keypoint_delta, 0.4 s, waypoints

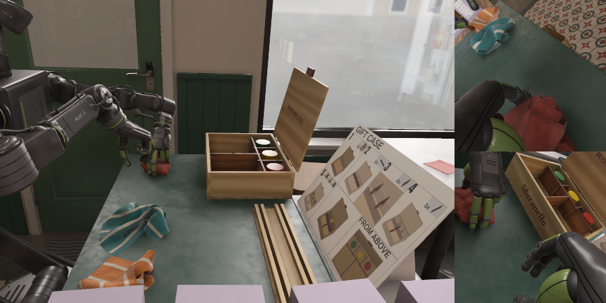R -250 414 907, -1 100 0, 77 1 63, 30, tips 15 24 124, 24 70 125, 6 70 125, -10 40 66, -21 39 60. L -240 531 1123, 0 100 0, 4 0 100, 96, tips 15 12 123, 24 -106 124, 6 -106 125, -10 -40 66, -21 -39 60. Base. Camera 1347, 1 38 92, 100 -4 0

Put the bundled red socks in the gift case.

R500500500504500503497500497t500500500i500500500m500501500r500500500l500500500 L500504501t501500500i500501500m500500501r500500500l501500500 B500500500
